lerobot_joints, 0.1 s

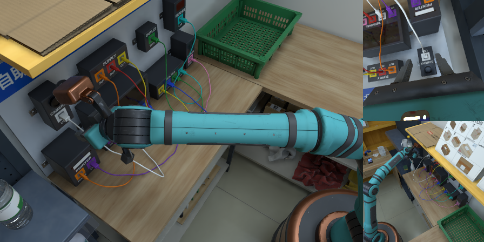R joints -23 20 69 -37 48 47, 972 288 295, 79 -14 -59, 16 99 -1, 60. Camera 551 615 906, 26 -57 -78, -91 -42 0
{"j1.pos": -23.5, "j2.pos": 20.2, "j3.pos": 69.3, "j4.pos": -36.5, "j5.pos": 47.8, "j6.pos": 47.1, "grip.pos": 54}

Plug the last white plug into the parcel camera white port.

{"j1.pos": -26.3, "j2.pos": 14.4, "j3.pos": 76.0, "j4.pos": -38.8, "j5.pos": 49.0, "j6.pos": 50.7, "grip.pos": 54}
